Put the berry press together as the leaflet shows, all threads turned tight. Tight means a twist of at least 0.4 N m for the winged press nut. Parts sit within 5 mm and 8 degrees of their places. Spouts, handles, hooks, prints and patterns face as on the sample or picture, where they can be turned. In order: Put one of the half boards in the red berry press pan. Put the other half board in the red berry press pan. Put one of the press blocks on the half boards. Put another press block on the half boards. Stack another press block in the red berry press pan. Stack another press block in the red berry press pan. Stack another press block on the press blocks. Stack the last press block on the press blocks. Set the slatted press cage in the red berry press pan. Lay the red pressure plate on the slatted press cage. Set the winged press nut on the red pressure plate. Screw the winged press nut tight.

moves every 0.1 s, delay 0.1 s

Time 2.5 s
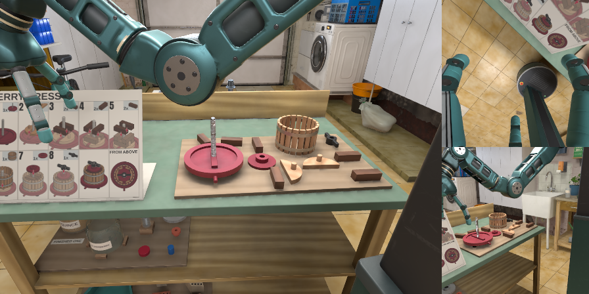C528 R418544360497600504597502523148t500416653i573542653m427542653e493520349

E465510
E435518
E414524
E412525
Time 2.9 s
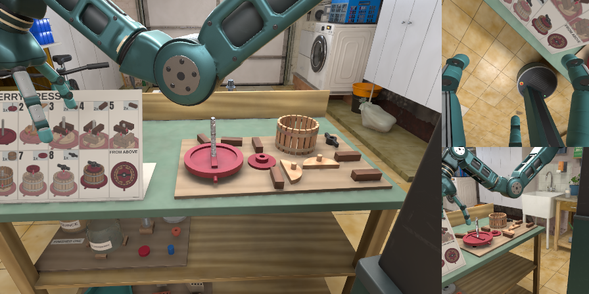C528 R418544360497600504597502523148t500416653i573542653m427542653e493520349

E432519
hold
hold
hold
